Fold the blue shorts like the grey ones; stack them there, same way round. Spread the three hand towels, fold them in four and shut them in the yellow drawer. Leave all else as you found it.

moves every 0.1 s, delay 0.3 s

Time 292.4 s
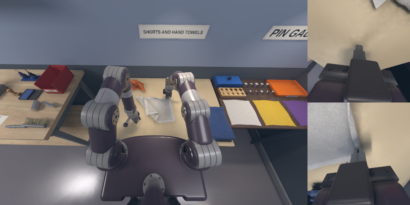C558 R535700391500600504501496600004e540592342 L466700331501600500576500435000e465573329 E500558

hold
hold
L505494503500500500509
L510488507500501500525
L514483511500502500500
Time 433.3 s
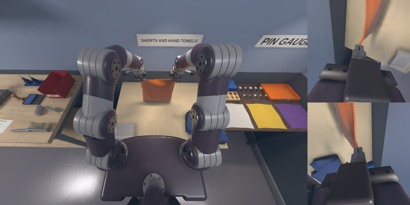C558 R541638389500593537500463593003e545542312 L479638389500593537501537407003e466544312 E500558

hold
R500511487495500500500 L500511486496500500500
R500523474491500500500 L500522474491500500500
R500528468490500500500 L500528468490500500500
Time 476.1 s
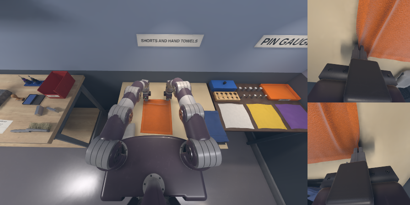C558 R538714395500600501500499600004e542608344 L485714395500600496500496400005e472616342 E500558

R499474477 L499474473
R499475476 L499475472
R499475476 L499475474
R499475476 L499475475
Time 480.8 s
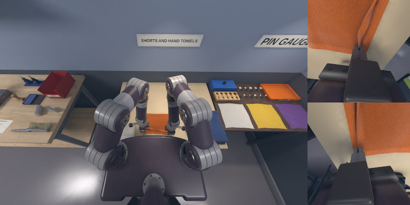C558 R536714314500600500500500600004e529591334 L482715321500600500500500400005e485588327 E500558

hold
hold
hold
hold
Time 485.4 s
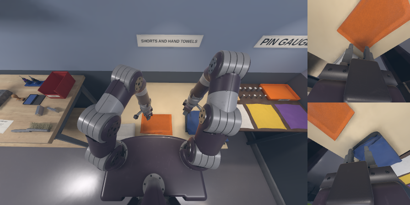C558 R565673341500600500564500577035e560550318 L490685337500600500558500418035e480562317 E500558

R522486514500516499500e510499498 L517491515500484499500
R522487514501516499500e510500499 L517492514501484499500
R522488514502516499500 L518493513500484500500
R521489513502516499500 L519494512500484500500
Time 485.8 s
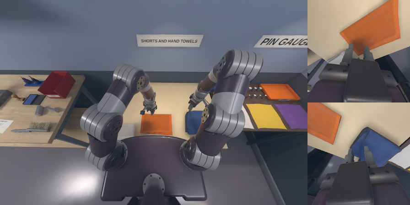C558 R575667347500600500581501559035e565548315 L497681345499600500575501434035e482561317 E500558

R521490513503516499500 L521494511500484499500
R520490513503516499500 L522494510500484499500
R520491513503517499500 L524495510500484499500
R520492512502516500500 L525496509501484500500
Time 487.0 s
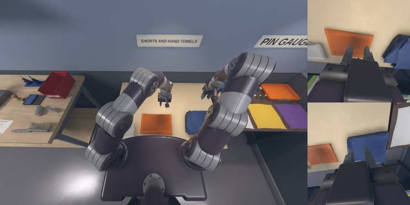C558 R599657362503600506600497501035e574550315 L522676357499600500600501491035e493568319 E500558

hold
hold
R498498498
hold
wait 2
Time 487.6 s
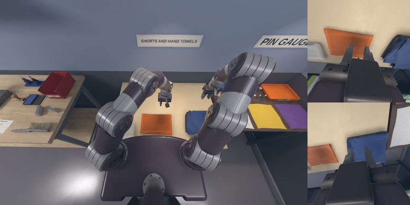C558 R600657363504600507600496500035e574550315 L522676358500600500600500491035e493568319 E500558

B499500500
B490500500
B475500499
B460500498
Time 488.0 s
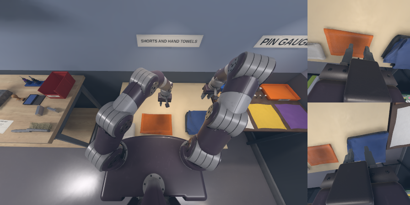C558 R599657362504600507600496500035e574550315 L522676358500600500600500491035e493568319 E500558

B454500498
B458500499
B471500499
hold
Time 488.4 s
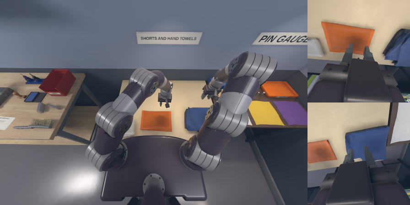C558 R599657361504600506600496500035e574550314 L522676356500600499600500491035e493567318 E500558

hold
hold
hold
hold
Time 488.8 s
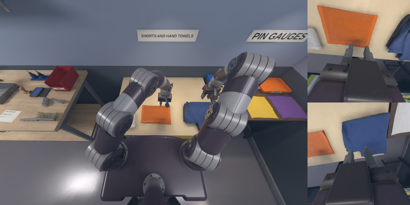C557 R599656364504600507600496500035e574550318 L522675360500600500600500491035e493568322 E500558

hold
hold
hold
hold
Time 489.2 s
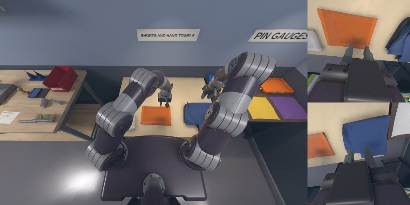C558 R599657362504600507600496500035e574550314 L522676357500600500600500491035e493568318 E500558

hold
hold
R499501497 L499501497
R499508498e501510501 L499508498e500510501
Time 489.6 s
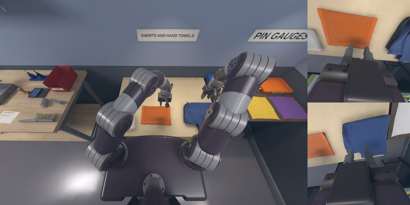C558 R599657362504600506600496500035e574550315 L522676358500600500600500491035e493568318 E500558

R499516499e500519501 L499517500e500519501
R499524500e500525501 L499524500e500525501
R499525500e501525502 L499525500e501526501
R499524499e501524502 L499524499e501525501
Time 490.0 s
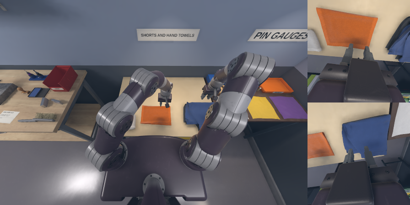C558 R599658363504600507600496500035e575549316 L522676358500600500600500491035e494567319 E500558

R499522498e501523501 L499522498e501523501
R499520498e500522501 L499520498e500522501
R499519499e500522501 L499520499e500522500
R499519500e500522501 L499519500e500522500
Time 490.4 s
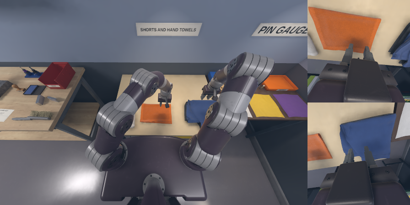C558 R599659362504600507600496500035e575550316 L522678358500600500600500491035e494568319 E500558

R499516500e499520499 L499516499e499519500
R499509499e499514498 L499509499e499513499
hold
hold
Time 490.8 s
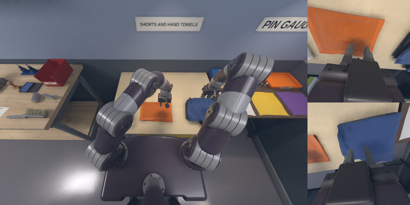C558 R599659363504600507600496500035e575550316 L522677358500600500600500491035e494568319 E500558

hold
hold
R499499499 L500500499
L506501498500500501500
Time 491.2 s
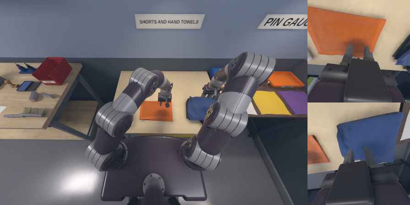C558 R599657363504600507600496500035e574550315 L522676358500600500600500491035e493568319 E500558

L513503496500499502500
L519508495500498504500
L523511495500498505500
L522515495500498505500
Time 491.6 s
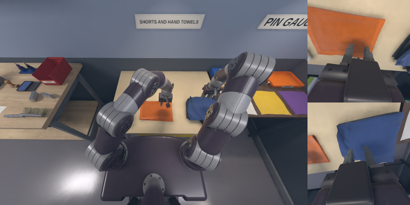C558 R599657362504600507600496500035e575550315 L524676357499600500600501491035e494569319 E500558

L519516496501498504500
L515519496501499504500
L513520496500499503500
L509520497500500502500
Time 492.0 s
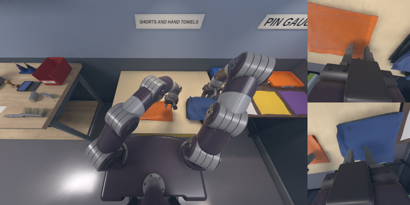C558 R599657362504600507600496500035e574550315 L533682356491600499599509494035e502576318 E500558

L506516498501500501500
L503509498501500501500
hold
hold
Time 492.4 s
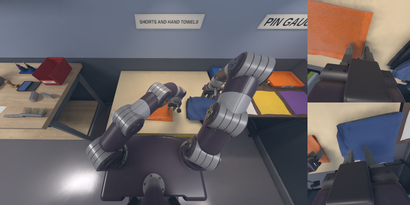C558 R599657362504600507600496500035e574550315 L538690355487599500599513495035e508587318 E500558

hold
hold
hold
L498499499
hold
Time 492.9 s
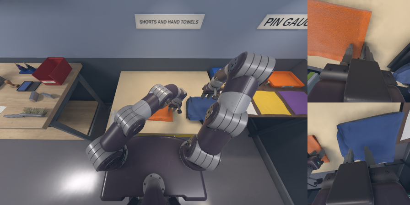C558 R599657362504600507600496500035e574550315 L539692355486599500599514495035e509589318 E500558

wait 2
L499500499
L499502499
L499505499
L499505499
L499505500
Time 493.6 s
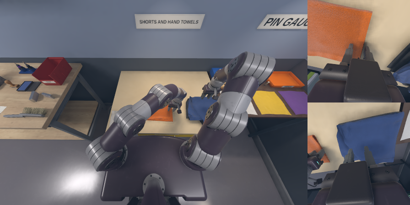C558 R599657362504600507600496500035e574550315 L539692355486599500599514495035e509589318 E500558

L499505500
L499505499
L499505499
L499506499
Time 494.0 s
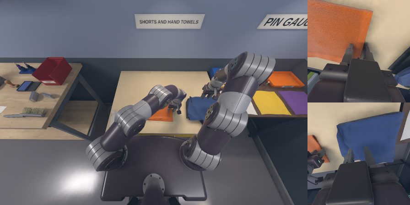C558 R599657362504600507600496500035e574550315 L538694355486599500599514495035e509591318 E500558

L499499499
hold
hold
hold
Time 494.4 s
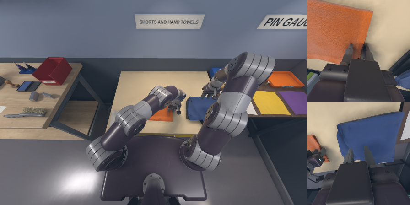C558 R599657363504600507600496500035e574550315 L539695355486599500599514495035e510592319 E500558

hold
hold
hold
hold
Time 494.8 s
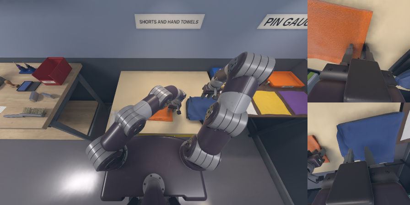C558 R599657362504600507600496500035e574550315 L538695355486599500599514495035e509592318 E500558

hold
L499500499
L499500499500500499493
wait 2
L499501499500500500500
L499500499500500500490
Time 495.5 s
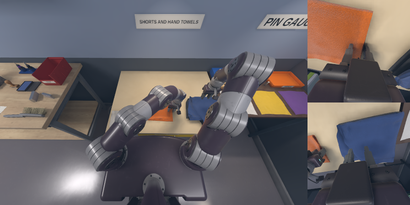C558 R599657362504600507600496500035e574550315 L538695355486599500599514495028e509592318 E500558

L500500498500500500490
hold
hold
L499500499500500500491
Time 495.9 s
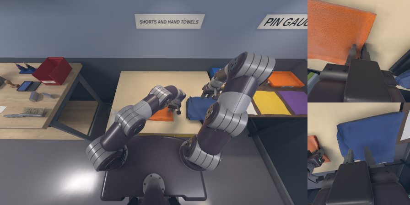C558 R599657363504600507600496500035e574550315 L538695355486599500599514495018e509592319 E500558

L499500499500500499491
hold
hold
L499500499500500500494
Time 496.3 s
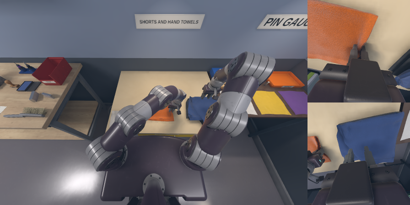C558 R599657363504600507600496500035e574550315 L539695354486599500599514495012e509592318 E500558

L499500498500500500494
L499501498500500500495
L499500499500500500495
L499500499500500500495
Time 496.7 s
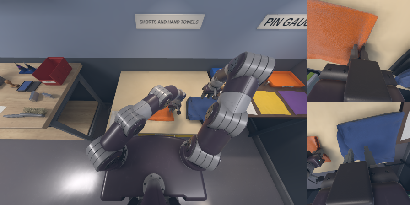C558 R599657363504600507600496500035e574550315 L538695354486599500599514495010e509591318 E500558

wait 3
L496494499
L492488499
L486481499500500498500
L482477499499499498500
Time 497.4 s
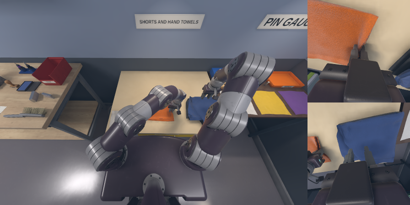C558 R599657363504600507600496500035e574550315 L538695354486599500599514495010e509591318 E500558

L480476500499499497500
L479477501500499496500
L478478501500500496500
L477478500500500495500
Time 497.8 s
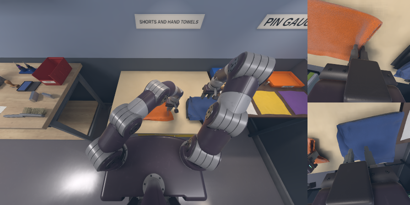C558 R599657362504600507600496500035e574550315 L533687354489599500599511496010e505583318 E500558

L477477500500500494500
L477477500500499493500
L477480500500499493500
L476484500500500493500
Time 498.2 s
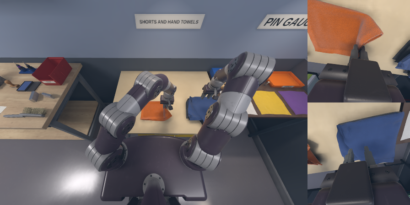C558 R599657362504600507600496500035e574550315 L524678355496600500600504496009e497571318 E500558

L474491501500500491500
L472496501500499489500
L471498501500499489500
L472499501500500489500
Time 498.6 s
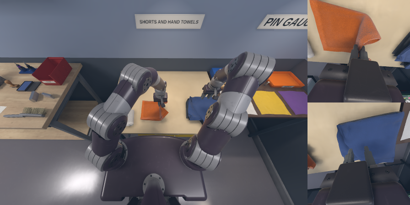C558 R599657362504600507600496500035e574550315 L514671355507600500600493497009e487561316 E500558

L474505501500500488500
L475511500500500488500
L476516500500500488500
L478519500501500489500
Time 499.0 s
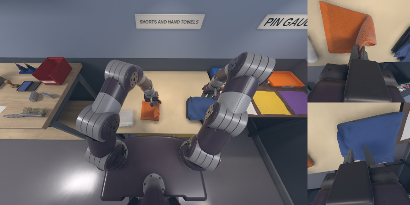C558 R599657362504600507600496500035e575550315 L503671356524597500597476498009e476558317 E500558

L479520500501500490500
L480519500500500490500
L483515500500500492500
L487512500500500494500
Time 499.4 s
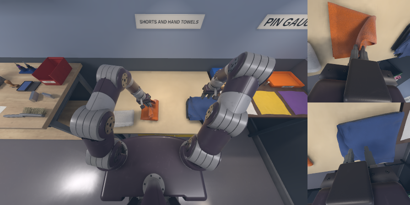C558 R600657362504600507600496500035e575550315 L494678356541591500591459498009e465564321 E500558

L493506499
hold
hold
hold
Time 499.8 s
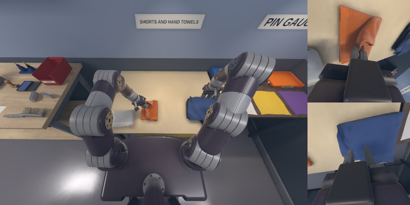C558 R600657362504600507600496500035e575550315 L488684357550586499586450499007e458572324 E500558

hold
L499500500
hold
L498501499500499503500
L496503499500499508500
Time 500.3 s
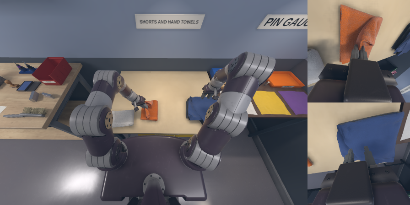C558 R600657362504600507600496500035e575550315 L488684357550587500587450499007e457573324 E500558

L494505499501500512500
L493506499501500515500
L492507500500500517500
L493508499500500517500
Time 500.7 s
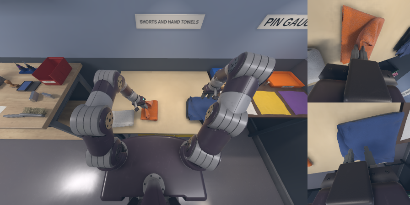C558 R600657362504600507600496500035e575550315 L487685357545589500589455499007e458572324 E500558

L494507499500500514500
L496505499500500510500
L497502499500500506500
hold
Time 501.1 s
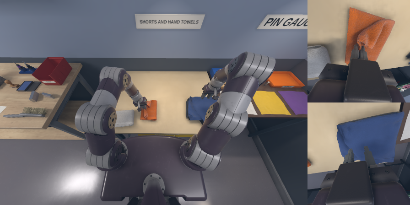C558 R600657362504600507600496500035e575550315 L484688357524597500597476499007e465570326 E500558

L499500499
hold
hold
hold
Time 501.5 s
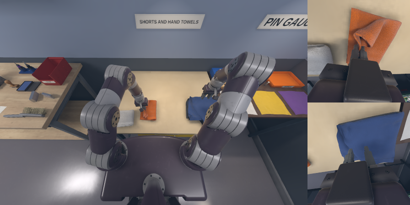C558 R599657362504600507600496500035e575550315 L483690357514599500599486499007e468570327 E500558

hold
L499500498500500504526
L498500498500500507527
L494501499
L488501499500500502496
L483501499500500501497
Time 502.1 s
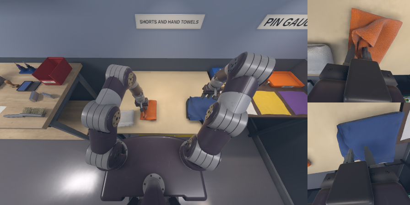C558 R600657362504600507600496500035e575550315 L483690357511599500599489499034e469570328 E500558

L482500499
L483499499501500500497
L484498499
L486494498
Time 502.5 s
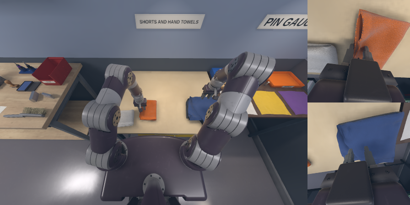C558 R599657362504600507600496500035e575550315 L478691357507600500600493499031e468570328 E500558

L488490499
L491487499500500499500
L493486498500499497500
L494484498500500496500
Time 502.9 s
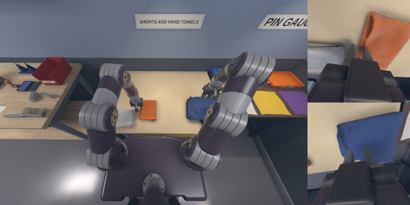C558 R600657362504600507600496500035e575550315 L472689357508600501600492499028e464569328 E500558

L495484498500500497500
L497486498500500497500
L499489499
L500494499
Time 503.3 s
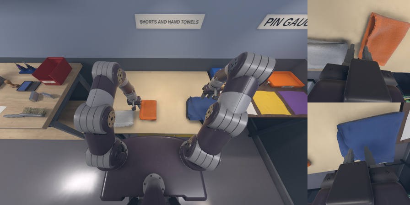C558 R600657362504600507600496500035e575550315 L469683356512599501599488499028e460564325 E500558

hold
hold
L499499499
L500499499500500500503
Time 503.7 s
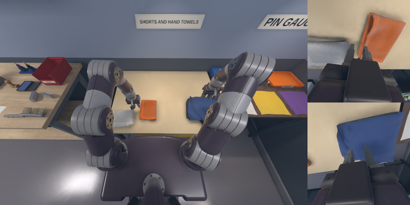C558 R600657362504600507600496500035e575550315 L469680356514599501599486499028e459561323 E500558

L508498499500500502500
L517497499500500504503
L527497500500500507500
L535498500499500509500
L538499499499500510500
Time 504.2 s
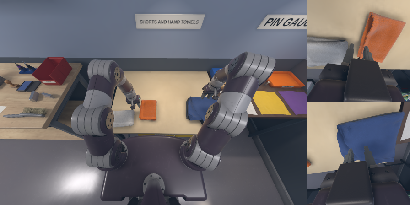C558 R600657362504600507600496500035e575550315 L470679356513599501599487499031e460561323 E500558

L538499499500500510500
L539502499500501509500
L539506499500501509503
L536510499500501509500
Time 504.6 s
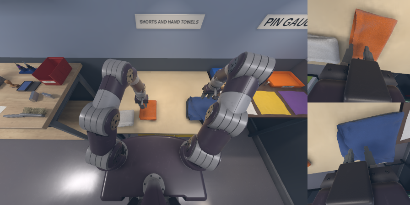C558 R599657362504600507600496500035e575550315 L483679356500600500600500499034e473561323 E500558

L531513499500500508500
L521516499500500506500
L511517499500500504500
L504511499500500502500
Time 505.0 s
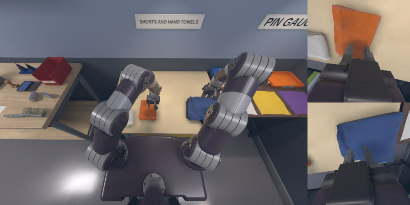C558 R599657362504600507600496500035e574550315 L499681356485599500599515497037e488567322 E500558

hold
L499500499
hold
L499500499
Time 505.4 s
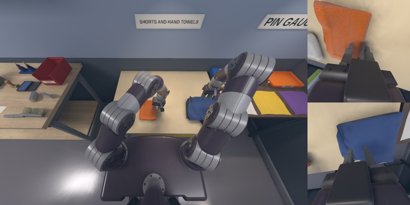C558 R599657362504600507600496500035e574550315 L506688356478597499597522497037e495576322 E500558

L497506499
L494511499500501500500
L495509499
hold
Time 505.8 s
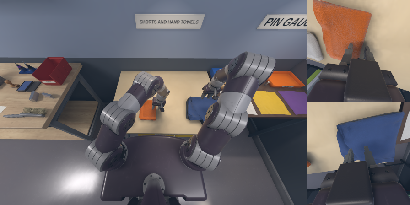C558 R599657362504600507600496500035e574550315 L506688356478598500597522497037e495576323 E500558

L499500499
hold
hold
L499502499
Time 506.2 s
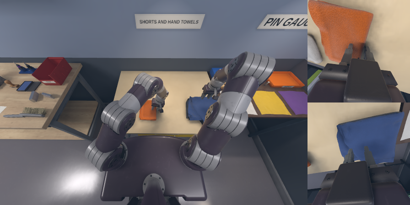C558 R599657362504600507600496500035e574550315 L504691356478598500597522497037e495578324 E500558

L499504499
L499505499
L499505499
L499505499
L499505499
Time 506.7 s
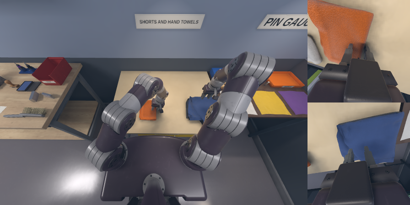C558 R599657362504600507600496500035e574550315 L504693356478597500597522497037e495579324 E500558

L499499499
L499497499
hold
hold
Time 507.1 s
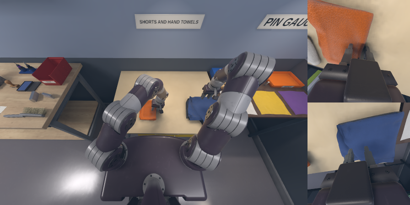C558 R599657363504600507600496500035e574550315 L504694357478597500597522497037e495580325 E500558

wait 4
L499501499
hold
L499500499500500500491
hold
hold
